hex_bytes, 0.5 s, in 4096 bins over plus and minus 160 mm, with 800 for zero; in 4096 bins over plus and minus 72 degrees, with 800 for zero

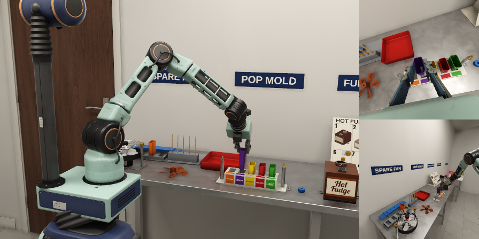R 281 450 1537, 24 74 63, 93 0 -36, 27. Base. Camera 615, 0 20 98, 100 0 0

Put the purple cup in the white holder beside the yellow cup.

7667F98AC800800800D2B800800800
